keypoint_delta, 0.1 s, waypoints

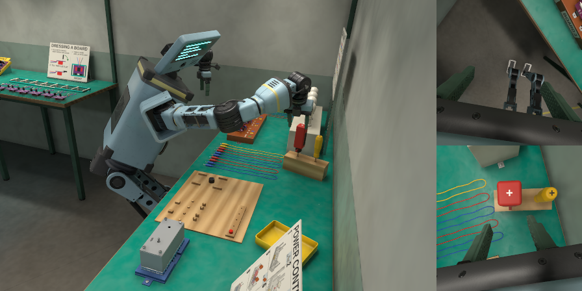R 363 493 1264, 19 94 27, 91 -6 -40, 58. L -60 521 1830, 1 100 1, 30 0 -95, 110. Base. Camera 732, 2 43 90, 100 -4 0

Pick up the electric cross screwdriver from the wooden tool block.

R522489529516489527505497505 L501500501498500498498501498 B500500500
